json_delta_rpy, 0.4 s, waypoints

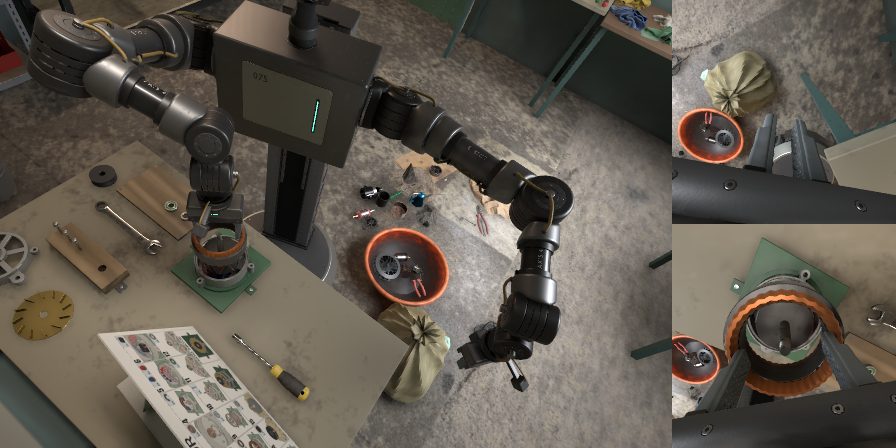R 424 -41 185, 0 0 -100, 34 -94 0, 74. L 479 620 74, 1 -1 -100, 51 -86 1, 17. Base. Camera 858 215 973, -58 -1 -81, -27 95 18

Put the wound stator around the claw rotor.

{"right": {"position": {"x": -1.7, "y": -0.2, "z": -17.6}, "rotation": {"roll": 0.0, "pitch": 0.1, "yaw": 0.0}, "grip": 0.75}, "left": {"position": {"x": -1.0, "y": -0.2, "z": 0.6}, "rotation": {"roll": 0.0, "pitch": -0.1, "yaw": 0.0}}}
